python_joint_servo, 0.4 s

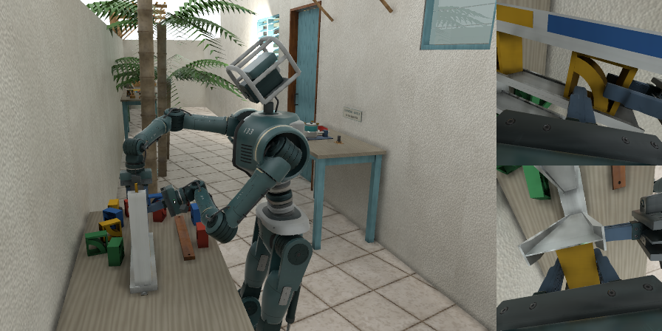R joints 99 16 -106 78 -78 79 150, 517 -49 328, 0 1 -100, -100 0 0, 48. L joints 41 3 -82 98 -30 -89 -10, 485 -71 283, 95 0 -30, 30 -1 95, 0. Torso joints 492. Base. Camera 492 1413 865, -25 -93 -27, -96 26 0
right.servo_j([1.726, 0.278, -1.845, 1.359, -1.368, 1.375, 2.610])
right.gripper.move(0.048)
left.servo_j([0.721, 0.057, -1.429, 1.706, -0.527, -1.562, -0.171])
left.gripper.move(0.000)
torso.move(0.492)
base.move(0.000, 0.000, 0.000)

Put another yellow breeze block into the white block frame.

right.servo_j([1.729, 0.280, -1.842, 1.361, -1.365, 1.379, 2.606])
right.gripper.move(0.038)
left.servo_j([0.732, 0.056, -1.415, 1.679, -0.514, -1.533, -0.169])
